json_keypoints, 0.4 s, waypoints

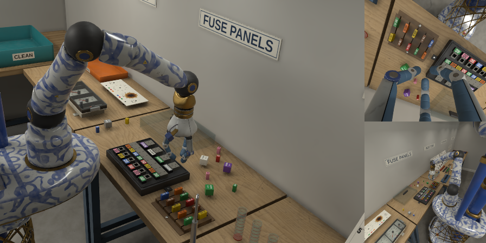R 400 -237 167, -1 0 -100, 0 100 0, 23, tips 0 -19 147, 17 10 147, -17 10 147. Base. Camera -242 -1103 874, 52 71 -48, 82 -56 7
{"arm": {"points": [400.5, -237.4, 286.8, 399.7, -258.5, 166.8, 399.8, -215.7, 166.9], "thumb": [0.0, -19.0, 146.9], "index": [17.0, 9.6, 146.9], "middle": [-17.0, 9.6, 146.9]}, "base": [0.0, 0.0, 0.000]}

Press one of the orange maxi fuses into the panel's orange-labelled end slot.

{"arm": {"points": [403.6, -236.9, 196.2, 403.6, -258.1, 76.3, 403.6, -215.8, 76.2], "thumb": [0.0, -18.9, 146.9], "index": [17.1, 9.8, 147.4], "middle": [-17.1, 9.8, 147.4]}, "base": [0.0, -0.2, 0.000]}
